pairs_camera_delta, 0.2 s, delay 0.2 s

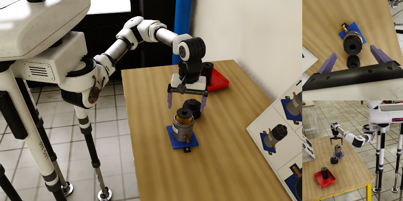R 125 21 842, 1 78 62, -98 -11 15, 104. Base. Camera 1535, 0 -78 -63

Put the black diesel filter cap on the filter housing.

position x=+39 y=-65 z=+69 rotation rx=-0.2 ry=-8.3 rz=-6.6 grip=+1
